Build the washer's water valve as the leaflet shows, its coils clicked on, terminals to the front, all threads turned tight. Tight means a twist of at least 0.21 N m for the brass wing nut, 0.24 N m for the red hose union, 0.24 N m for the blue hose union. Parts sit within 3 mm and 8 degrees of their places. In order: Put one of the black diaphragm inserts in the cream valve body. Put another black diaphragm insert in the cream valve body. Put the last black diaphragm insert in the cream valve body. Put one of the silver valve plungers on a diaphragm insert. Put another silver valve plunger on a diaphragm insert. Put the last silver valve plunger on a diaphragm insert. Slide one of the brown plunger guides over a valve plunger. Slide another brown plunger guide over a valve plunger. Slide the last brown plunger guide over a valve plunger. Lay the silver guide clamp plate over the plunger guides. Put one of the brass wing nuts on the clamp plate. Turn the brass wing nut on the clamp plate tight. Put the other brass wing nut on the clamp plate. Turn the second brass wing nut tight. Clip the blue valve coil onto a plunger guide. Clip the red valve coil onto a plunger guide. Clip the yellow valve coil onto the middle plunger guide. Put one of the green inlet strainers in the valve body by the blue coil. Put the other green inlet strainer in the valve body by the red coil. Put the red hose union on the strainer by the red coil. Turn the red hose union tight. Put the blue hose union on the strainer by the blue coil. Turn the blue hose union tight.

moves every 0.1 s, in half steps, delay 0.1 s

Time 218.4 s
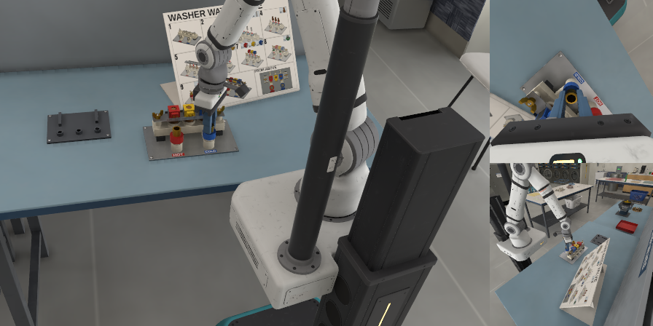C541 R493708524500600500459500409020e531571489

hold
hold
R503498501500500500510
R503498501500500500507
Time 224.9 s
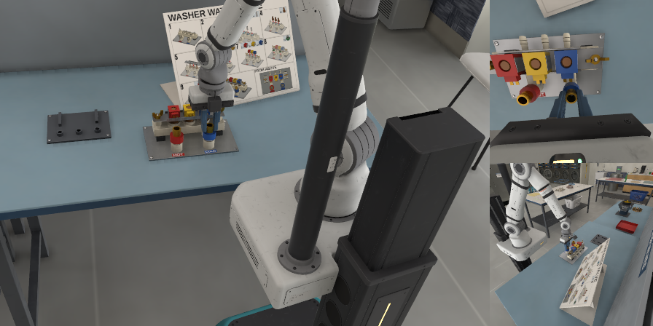C541 R493708524500600500598500519020e530571489

R500500500498618501500
R500500500498618501500
R500500500501618502500
R500500500501616502500
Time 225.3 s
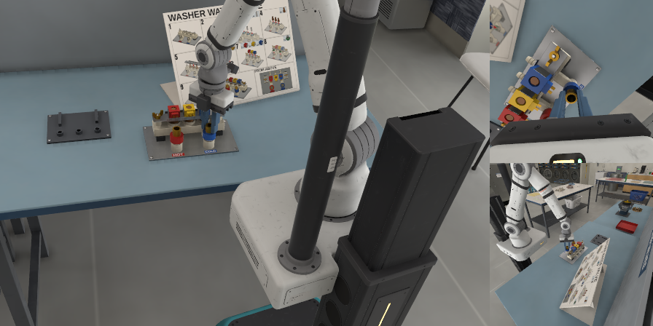C541 R493708524500600500580500439020e530571489

R500500500501616502500
R500500500501618502500
R500500500501618502500
R500500500501618502500
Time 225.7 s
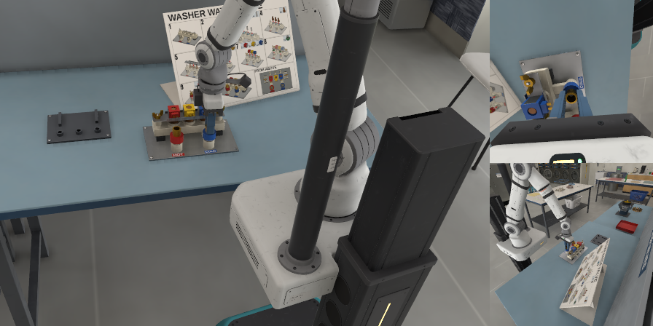C541 R493708524500600500498500400020e530571489

R500500500501610502500
R500500500501570502500
R500498500500528500500
hold
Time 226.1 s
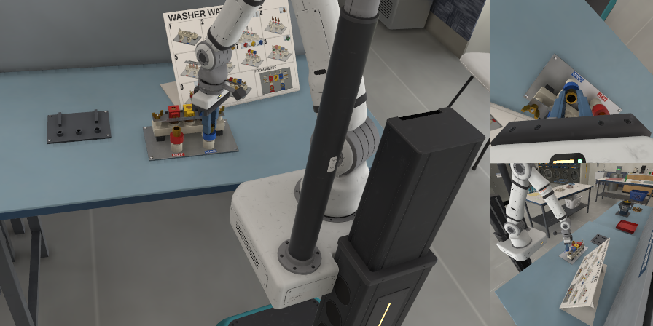C541 R493708524500600500448500414020e530571489

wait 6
R500496500500500500510
R500496500500500500507
hold
hold
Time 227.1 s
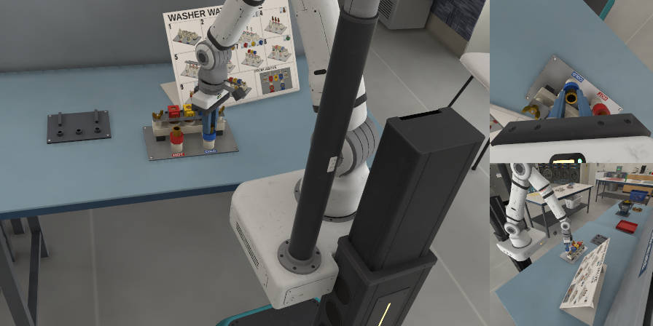C541 R493708524500600500448500415025e530571489

hold
hold
R500502500500474500500
R500500500500432500500
R500500500500398500500
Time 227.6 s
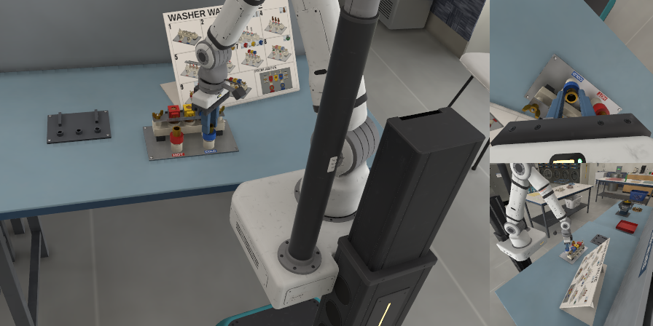C541 R493708524500600500454500411027e531571489

R502500499500386500500
R502500499500384500500
R500500500500384500500
R500500500500384500500
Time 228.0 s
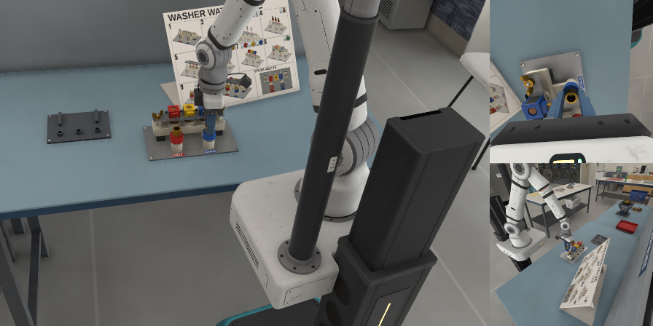C541 R493708524500600500528500404027e531571489

R500500500500384500500
R500500500500386500500
R500498500502386499500
R500500500502384499500
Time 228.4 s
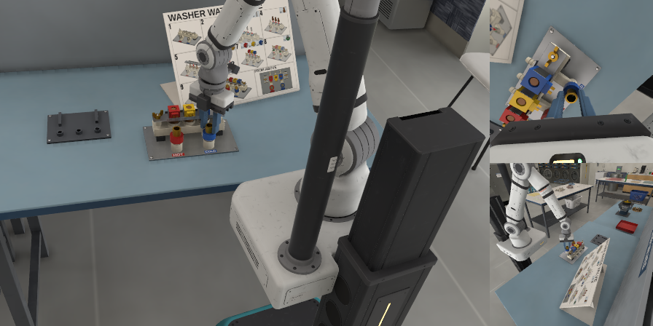C541 R493708524500600500589500455027e531571489

R500500500500384500500
R500500500500384500500
R500498500500384500500
R502498499502384499500
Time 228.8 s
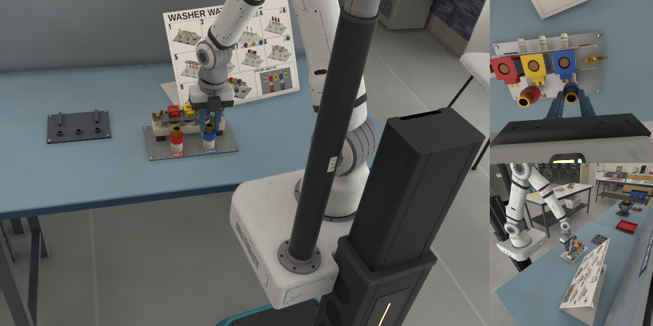C541 R493708525500600500594500535027e531571489

R500500500502384499500
R500500500500410500515
R500500500500454500500
hold
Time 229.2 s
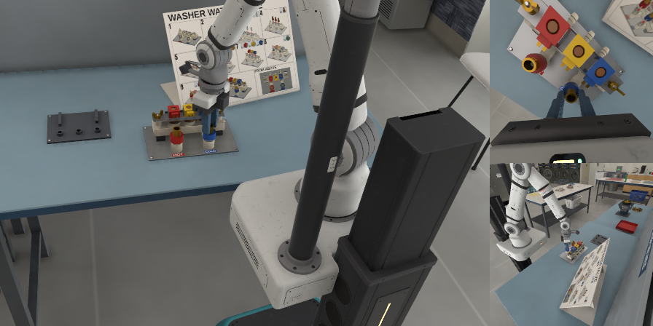C541 R493708524500600500543500590027e531571489

hold
R500500500500500500500
hold
R500506500
R500516500
